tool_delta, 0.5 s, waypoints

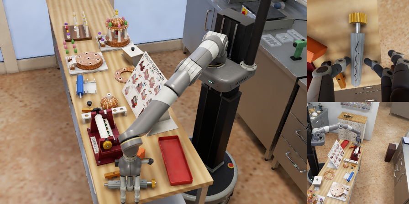R -41 1296 983, 0 100 0, 7 0 -100, 40, tips 0 -34 176, 30 94 176, 0 29 178, -30 95 176. Base. Camera 1333, 3 64 77, 100 -5 0

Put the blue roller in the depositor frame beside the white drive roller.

R456444360500499521522t500491500i500530482m500512500r500529482 B500500500
